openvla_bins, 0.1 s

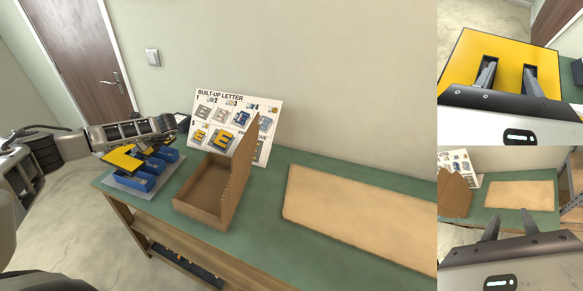R 449 105 12, 11 6 99, 99 9 -12, 44. L -303 1 636, -69 31 66, 44 -54 72, 58. Base. Head 23 37. Camera 528, 0 -80 -60

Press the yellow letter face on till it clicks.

128 128 128 128 128 128 103 128 137 137 129 122 124 112 128 128 128 128 128
